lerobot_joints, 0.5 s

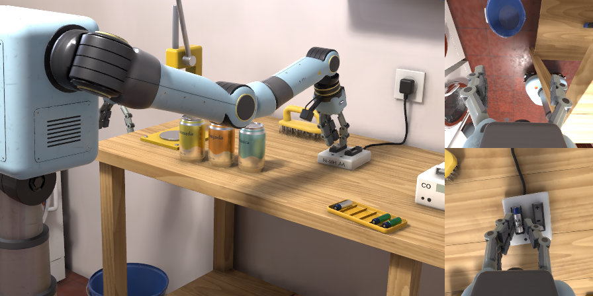R joints 67 8 42 3 -85 -2, 746 -332 54, 36 -5 -93, -8 -100 2, 20. L joints 52 12 58 8 -107 -7, 615 356 -29, 0 0 -100, 0 -100 0, 104. Torso joints 415. Camera -864 -1248 595, 74 60 -30, 63 -78 2
{"right_j1.pos": 66.5, "right_j2.pos": 7.7, "right_j3.pos": 41.8, "right_j4.pos": 3.0, "right_j5.pos": -84.5, "right_j6.pos": -1.7, "right_grip.pos": 19, "left_j1.pos": 51.5, "left_j2.pos": 12.4, "left_j3.pos": 57.7, "left_j4.pos": 8.5, "left_j5.pos": -106.9, "left_j6.pos": -6.9, "left_grip.pos": 100, "t1.pos": 414.8}

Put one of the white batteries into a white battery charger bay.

{"right_j1.pos": 70.6, "right_j2.pos": 8.8, "right_j3.pos": 35.1, "right_j4.pos": 3.7, "right_j5.pos": -80.1, "right_j6.pos": -3.4, "right_grip.pos": 19, "left_j1.pos": 51.5, "left_j2.pos": 12.3, "left_j3.pos": 57.7, "left_j4.pos": 8.5, "left_j5.pos": -106.8, "left_j6.pos": -6.9, "left_grip.pos": 100, "t1.pos": 415.1}
